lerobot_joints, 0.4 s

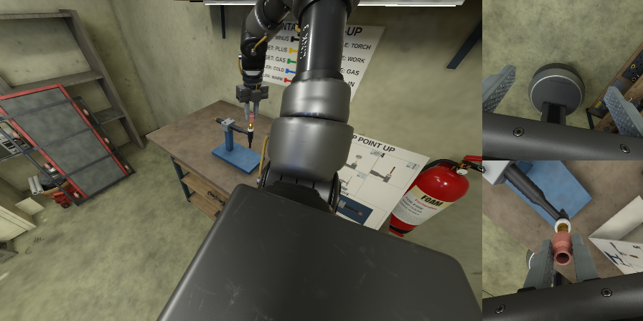R joints -7 143 -43 105 -28 40 -24, 300 -659 1108, 0 -1 -100, -72 -70 1, 23. L joints 120 -3 -127 59 -72 44 150, 627 86 1104, 0 0 -100, 0 -100 0, 110. Torso joints 742. Base. Head -66 43. Camera 84 -76 1443, 30 -67 -68, -91 -41 0
{"right_j1.pos": -6.7, "right_j2.pos": 143.4, "right_j3.pos": -42.5, "right_j4.pos": 105.2, "right_j5.pos": -28.2, "right_j6.pos": 39.7, "right_j7.pos": -23.8, "right_grip.pos": 21, "left_j1.pos": 119.5, "left_j2.pos": -3.2, "left_j3.pos": -126.8, "left_j4.pos": 59.4, "left_j5.pos": -72.2, "left_j6.pos": 44.4, "left_j7.pos": 149.9, "left_grip.pos": 100, "t1.pos": 741.6, "forward.pos": 0.0, "left.pos": 0.0, "turn_left.pos": 0.0, "pan.pos": -65.9, "tilt.pos": 43.1}

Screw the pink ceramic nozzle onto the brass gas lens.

{"right_j1.pos": -6.5, "right_j2.pos": 142.9, "right_j3.pos": -42.4, "right_j4.pos": 105.3, "right_j5.pos": -28.4, "right_j6.pos": 38.9, "right_j7.pos": -23.8, "right_grip.pos": 0, "left_j1.pos": 119.5, "left_j2.pos": -3.2, "left_j3.pos": -126.8, "left_j4.pos": 59.5, "left_j5.pos": -72.2, "left_j6.pos": 44.3, "left_j7.pos": 149.9, "left_grip.pos": 100, "t1.pos": 742.0, "forward.pos": 0.0, "left.pos": 0.0, "turn_left.pos": 0.0, "pan.pos": -65.8, "tilt.pos": 43.0}
